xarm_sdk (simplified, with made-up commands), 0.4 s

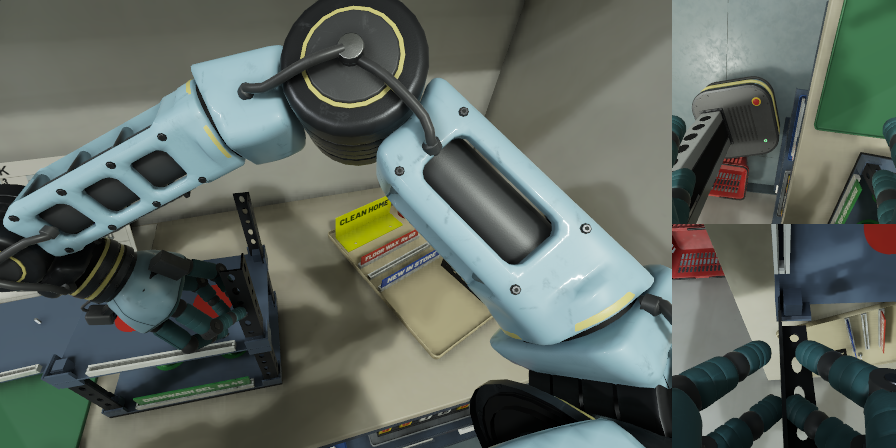R 370 -33 1125, -20 -58 -79, 93 -36 3, 14, tips 19 -15 131, 19 15 131, -19 7 128, -19 -7 128. L 331 405 1105, -2 -8 -100, 99 -17 0, 112, tips 19 67 131, 19 -66 131, -19 -66 131, -19 66 131. Base. Head -32 44. Camera 123 -41 1486, 61 -38 -70, -53 -85 0
right.set_servo_cartesian([370.2, -33.2, 1124.7, 177.8, 37.7, 67.4])
right.set_gripper_position(104)
right.move_thumb(18.7, -15.0, 131.1)
right.move_index(18.6, 14.8, 131.1)
right.move_middle(-18.6, 6.7, 128.4)
right.move_ring(-18.6, -7.0, 128.1)
left.set_servo_cartesian([331.4, 405.0, 1104.8, -179.9, 4.8, 80.4])
left.set_gripper_position(850)
left.move_thumb(18.6, 66.5, 130.8)
left.move_index(18.6, -66.3, 131.0)
left.move_middle(-18.6, -66.0, 130.9)
left.move_ring(-18.6, 66.4, 130.9)
base.move(0.0, 0.0, 0.0)
head.move(-31.9, 44.1)

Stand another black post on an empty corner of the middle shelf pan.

right.set_servo_cartesian([371.1, -34.5, 1119.7, 177.9, 38.0, 68.8])
right.set_gripper_position(106)
right.move_thumb(18.7, -15.2, 131.2)
right.move_index(18.6, 15.1, 131.2)
right.move_middle(-18.6, -4.9, 122.7)
right.move_ring(-18.6, 4.4, 122.4)
left.set_servo_cartesian([331.3, 405.0, 1104.8, -179.9, 4.8, 80.4])
left.move_thumb(18.6, 67.0, 130.9)
left.move_index(18.6, -65.9, 131.2)
left.move_middle(-18.6, -66.6, 131.0)
left.move_ring(-18.6, 66.4, 131.0)
base.move(0.0, 0.1, 0.0)
